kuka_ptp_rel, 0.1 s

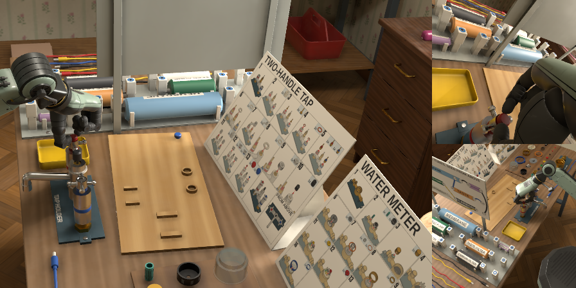R joints -16 -5 121 26 -85 -38, 443 214 135, 3 4 -100, 52 86 5, 9, tips 23 34 129, 24 72 131, 8 53 80, -14 50 71. Torso joints 757. Base. Camera 620 -978 929, 10 83 -55, 99 -6 9

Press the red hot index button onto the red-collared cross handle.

PTP_REL {A1 0.00, A2 0.06, A3 0.11, A4 -0.01, A5 -0.15, A6 0.08}
GRIP(7.0)
SET_thumb({thumb_x -1.0, thumb_y 3.9, thumb_z 0.1})
SET_index({index_x 0.0, index_y -4.2, index_z 0.1})
SET_middle({middle_x 0.0, middle_y -0.5, middle_z 9.6})
SET_ring({ring_x 0.0, ring_y -1.5, ring_z 8.6})
